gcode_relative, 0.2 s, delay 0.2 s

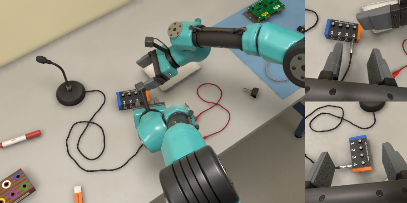R 830 -52 147, 43 70 -57, 85 -52 1, 81. L 738 17 144, 71 -43 -56, -52 -85 0, 44. Camera 221 415 1186, 42 -34 -84, -66 -75 -3

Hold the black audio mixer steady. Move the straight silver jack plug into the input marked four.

T1 G91 G1 X-0.5 Y-0.2 Z0.5
T2 G91 G1 X-0.2 Y0.3 Z0.1 A0.0 B0.0 C0.0 S46.7
